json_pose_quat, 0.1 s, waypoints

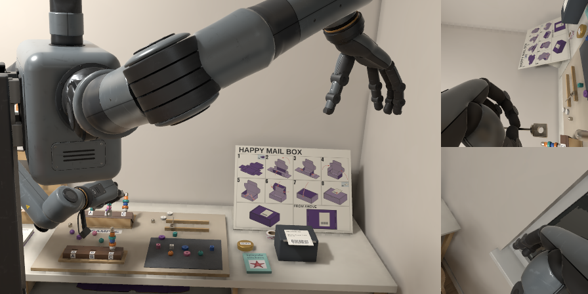R 498 -346 607, 0 0 -100, 100 0 0, 96, tips 17 -13 122, 29 106 123, 6 107 125, -18 107 121. L 200 337 191, 26 79 -56, -87 -5 -49, 0, tips 17 -39 107, 24 -50 109, 6 -44 68, -13 -42 61. Base. Camera -92 -1062 782, 40 87 -28, 91 -40 5
{"right": {"position": [0.498, -0.346, 0.607], "rotation": [0.001, -0.707, -0.707, 0.000], "gripper": 0.096, "thumb": [0.017, -0.013, 0.122], "index": [0.029, 0.106, 0.123], "middle": [0.006, 0.107, 0.125], "ring": [-0.018, 0.107, 0.121]}, "left": {"position": [0.200, 0.337, 0.191], "rotation": [0.449, -0.710, 0.523, 0.144], "gripper": 0.000, "thumb": [0.017, -0.039, 0.107], "index": [0.024, -0.050, 0.109], "middle": [0.006, -0.044, 0.068], "ring": [-0.013, -0.042, 0.061]}, "base": [0.000, 0.000, 0.000]}

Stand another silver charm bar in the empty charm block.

{"right": {"position": [0.498, -0.346, 0.606]}, "left": {"position": [0.168, 0.342, 0.188], "rotation": [0.510, -0.661, 0.529, 0.153], "thumb": [0.018, -0.041, 0.105], "index": [0.024, -0.047, 0.107]}}
